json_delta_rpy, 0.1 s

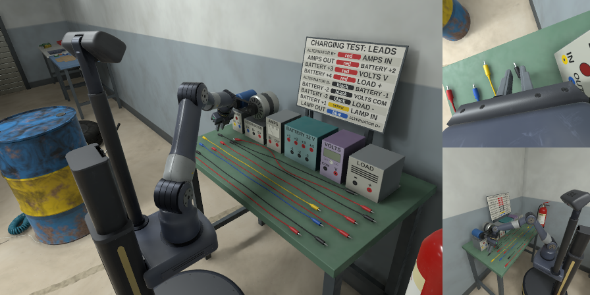R 528 412 52, 3 50 -87, 100 -5 1, 19. Base. Camera -215 -815 723, 45 75 -48, 82 -56 -10

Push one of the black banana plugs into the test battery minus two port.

{"arm": {"position": {"x": 0.1, "y": -0.1, "z": -1.5}, "rotation": {"roll": 0.0, "pitch": 0.0, "yaw": 0.8}}}
